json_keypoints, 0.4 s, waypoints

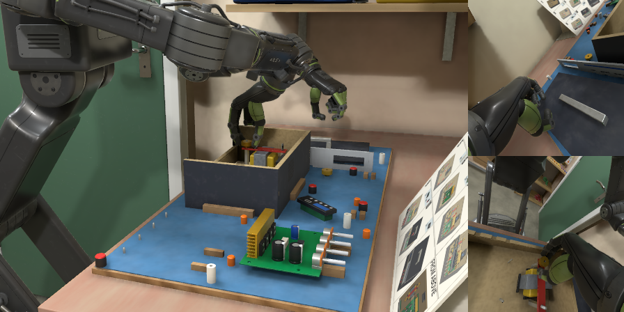R 390 21 90, -1 0 -100, -83 56 1, 26, tips 15 26 124, 24 67 125, 6 67 125, -10 40 66, -22 39 60. L 582 241 86, 13 -12 -98, -75 63 -17, 11, tips 18 -28 106, 18 -66 108, 6 -43 74, -10 -40 66, -22 -39 60. Base. Camera 500 -1087 390, -12 95 -29, 99 12 -1
{"right": {"points": [391.1, 20.8, 210.2, 409.3, 8.1, 90.0, 371.4, 34.0, 90.3], "thumb": [15.1, 26.4, 124.3], "index": [23.6, 67.2, 125.3], "middle": [6.5, 67.2, 125.2], "ring": [-9.9, 39.8, 66.0], "little": [-21.5, 38.8, 59.7]}, "left": {"points": [566.7, 254.5, 203.8, 570.5, 250.5, 82.9, 594.1, 230.7, 88.3], "thumb": [17.6, -28.5, 106.0], "index": [17.9, -66.3, 108.2], "middle": [5.8, -43.2, 74.5], "ring": [-9.7, -40.1, 65.8], "little": [-21.6, -39.1, 59.7]}, "base": [0.0, 0.0, 0.000]}

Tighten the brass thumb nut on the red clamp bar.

{"right": {"points": [391.3, 21.8, 210.2, 407.5, 14.8, 90.1, 373.2, 27.2, 90.3], "thumb": [15.2, 31.4, 124.3], "index": [23.6, 61.0, 125.3], "middle": [6.5, 65.9, 125.2], "ring": [-9.9, 39.9, 65.5], "little": [-21.3, 38.7, 59.7]}, "left": {"points": [566.6, 254.5, 203.7, 570.1, 250.8, 82.8, 594.3, 230.4, 88.3], "thumb": [17.6, -28.4, 106.0], "index": [18.3, -65.6, 108.1], "middle": [5.8, -43.2, 74.6], "ring": [-9.7, -40.2, 65.7], "little": [-21.4, -39.1, 59.7]}, "base": [-0.2, -0.8, -0.001]}
